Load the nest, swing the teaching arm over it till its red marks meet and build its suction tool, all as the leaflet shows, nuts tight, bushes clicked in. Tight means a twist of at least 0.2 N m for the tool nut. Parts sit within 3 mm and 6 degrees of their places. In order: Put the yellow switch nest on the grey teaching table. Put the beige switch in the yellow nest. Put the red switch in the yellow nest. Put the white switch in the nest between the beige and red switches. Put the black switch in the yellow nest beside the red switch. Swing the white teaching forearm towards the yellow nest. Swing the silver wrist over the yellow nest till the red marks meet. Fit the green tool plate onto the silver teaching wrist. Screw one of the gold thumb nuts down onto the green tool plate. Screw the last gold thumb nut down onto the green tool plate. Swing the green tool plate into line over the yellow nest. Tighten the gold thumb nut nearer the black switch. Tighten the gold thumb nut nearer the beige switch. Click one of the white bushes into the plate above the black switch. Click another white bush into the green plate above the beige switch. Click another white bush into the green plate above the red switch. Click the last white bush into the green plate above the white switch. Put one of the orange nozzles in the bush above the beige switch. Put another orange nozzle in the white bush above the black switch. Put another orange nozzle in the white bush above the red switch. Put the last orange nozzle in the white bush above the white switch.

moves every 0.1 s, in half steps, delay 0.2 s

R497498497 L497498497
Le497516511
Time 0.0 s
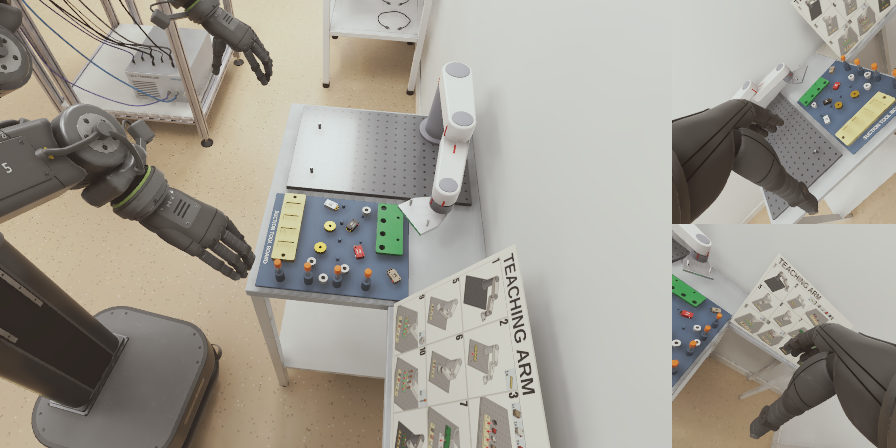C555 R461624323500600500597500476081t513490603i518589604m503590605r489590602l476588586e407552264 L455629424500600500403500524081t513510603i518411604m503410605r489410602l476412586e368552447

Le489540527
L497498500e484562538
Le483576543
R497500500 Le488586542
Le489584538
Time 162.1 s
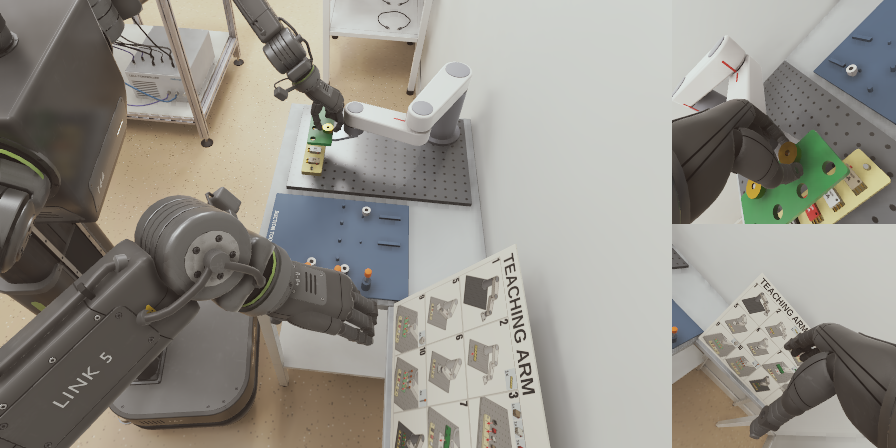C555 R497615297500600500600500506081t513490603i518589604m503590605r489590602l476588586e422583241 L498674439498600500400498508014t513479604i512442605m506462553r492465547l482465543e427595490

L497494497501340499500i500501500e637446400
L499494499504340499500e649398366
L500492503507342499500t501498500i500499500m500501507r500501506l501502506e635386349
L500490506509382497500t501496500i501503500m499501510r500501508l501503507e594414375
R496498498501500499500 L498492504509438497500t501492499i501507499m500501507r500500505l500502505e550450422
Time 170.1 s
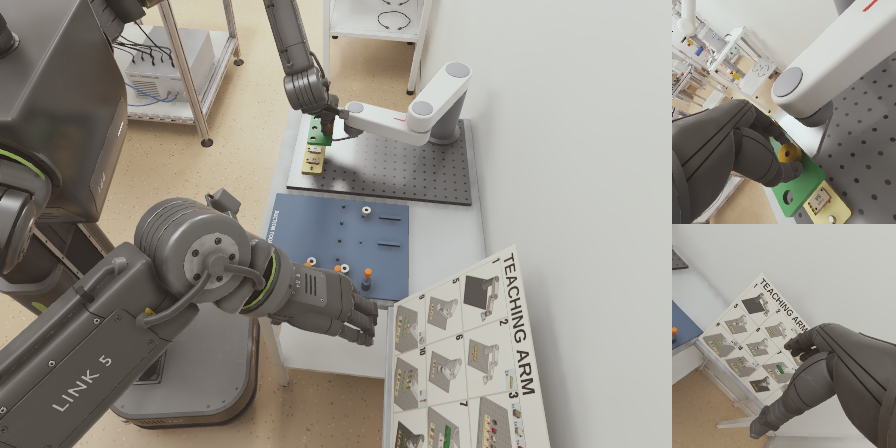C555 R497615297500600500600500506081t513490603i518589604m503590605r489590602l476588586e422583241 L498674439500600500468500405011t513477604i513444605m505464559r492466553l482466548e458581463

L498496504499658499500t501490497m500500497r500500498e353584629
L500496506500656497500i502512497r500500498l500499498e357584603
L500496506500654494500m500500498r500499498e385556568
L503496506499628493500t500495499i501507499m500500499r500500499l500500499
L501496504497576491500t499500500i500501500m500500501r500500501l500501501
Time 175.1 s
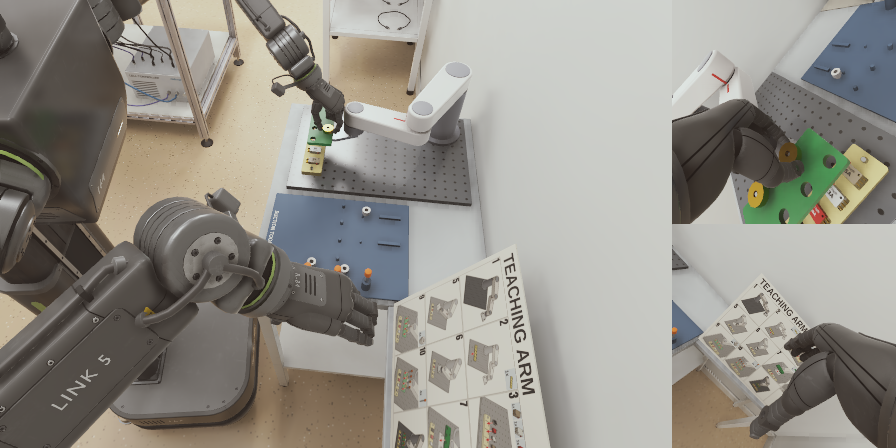C555 R497615297500600500600500505081t513490603i518589604m503590605r489590602l476588586e422583241 L498674439499600501405499532012t515478604i513443605m506464556r492467550l482466545e426596491

L499496499500352497500t499499500e577522462
L500496497500350494500e602508442
Re499494501 L499496496502358496500i500501500e626452418
L500494500504362499500e641400385
L500494506506356500500e638380360
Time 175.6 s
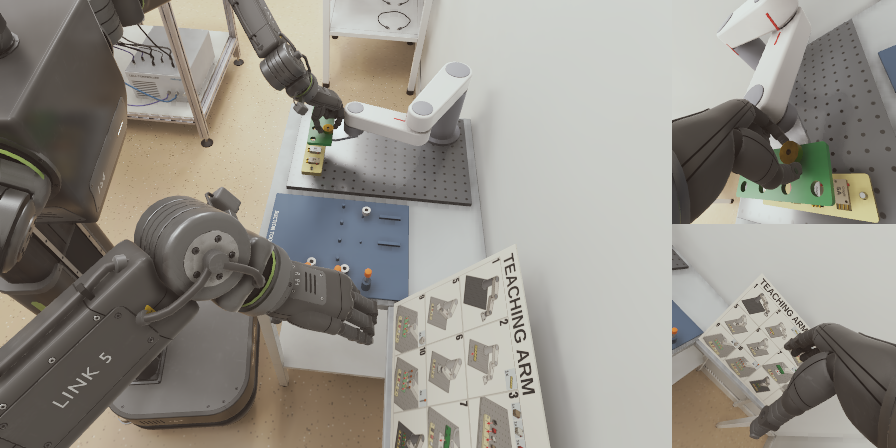C555 R497615297500600500600500505081t513490603i518589604m503590605r489590602l476588586e422583241 L497675439498600499409498459013t512478604i513441605m506464556r492467550l482467545e434601486

Re503504500 L500490508508364500500t500499501i500499500m500500506r499500505l500501505e611396361
L498492507507406499500t500498500i500504500e569434401
L497494503506468497500t501493498i501508498m500499503r500499502l500500502e531462448
L497496503504544499500t501489497i501512497m500500498r500500498l501499498
L496498501501602501500e459490550
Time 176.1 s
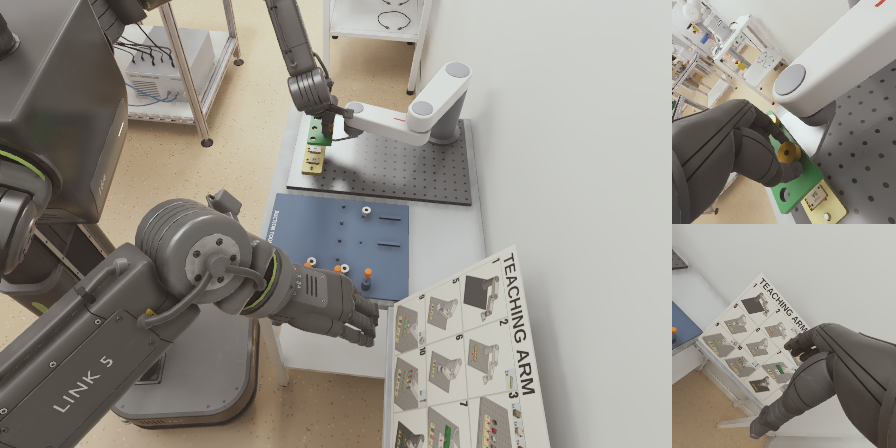C555 R497616297500600500600500505081t513490603i518589604m503590605r489590602l476588586e422583241 L498675438500600499478499402012t513477604i513442605m506464561r491467555l482468549e457584464

L496498501500638503500t500489497m500500497r500500498e418526600
L494498500499654501500m500500497r500500498l500500498e381560630
L497496503499660499500r500500498e355584632
L500494506499658496500i502511498m500500497r500500498l500500498e349586614
L501494507500654494500e371568582
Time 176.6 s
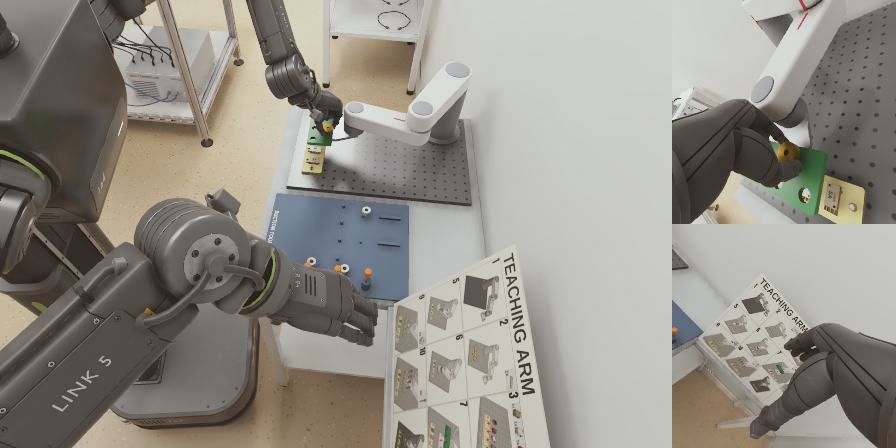C555 R497615297500600500600500506081t513490603i518589604m503590605r489590602l476588586e422583241 L497675438498600499425498434010t513476604i512443605m506464557r492466552l483467546e449584475

L503494506500642494500t501493498i502509498r500500498l500500499e408540549
L503494506499600493500t500497499i500503499m500500501r500500499
L501498504496544493500t499500500i499499500r500500501l500500501
Re503498500 L500496503499472496500t499500500e490528504
L500496503500410497500t499500500i500498500
